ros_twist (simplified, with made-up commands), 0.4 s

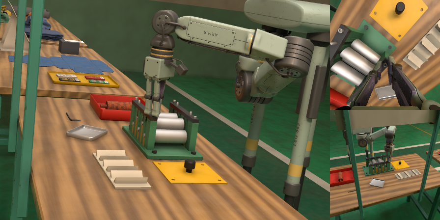R 637 148 134, 0 0 -100, 82 58 0, 14. Base. Camera 1220 1562 474, -39 -90 -22, -92 37 13

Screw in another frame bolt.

twist: {linear: {x: 0.001, y: 0.000, z: 0.000}, angular: {x: 0.00, y: 0.00, z: -0.51}}
gripper: {position: 0.007}
cmd_vel: {linear: {x: 0.000, y: 0.000}, angular: {z: 0.000}}
